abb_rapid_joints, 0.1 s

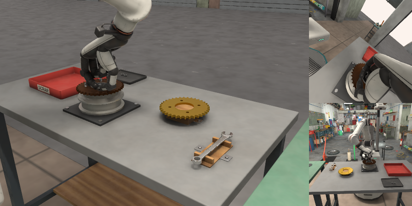R joints 17 19 99 5 96 -153, 537 -23 82, 0 0 -100, -10 99 0, 1, tips 25 50 154, 26 82 157, 9 62 96, -14 59 85, -30 57 77. Torso joints 409. Base. Camera 18 -751 409, 66 64 -39, 69 -73 -1
MoveAbsJ [16.7,19.1,98.7,5.1,96.3,-153.1], vmax, fine, tool0;
g_MoveTo 0.9;
Set_thumb [24.9,50.0,154.0];
Set_index [26.0,82.1,156.7];
Set_middle [9.4,62.2,96.0];
Set_ring [-13.7,58.7,85.4];
Set_little [-30.4,57.3,77.1];
Set_torso [408.7];
Set_base [0.0,0.0,0.0];

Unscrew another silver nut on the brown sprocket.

MoveAbsJ [17.2,18.2,100.1,7.0,94.0,-150.3], vmax, fine, tool0;
g_MoveTo 5.1;
Set_thumb [24.9,47.8,154.0];
Set_index [25.5,86.2,156.7];
Set_middle [9.3,62.0,96.3];
Set_ring [-13.9,58.5,85.7];
Set_little [-29.4,57.0,77.9];
Set_base [0.0,-0.1,0.0];
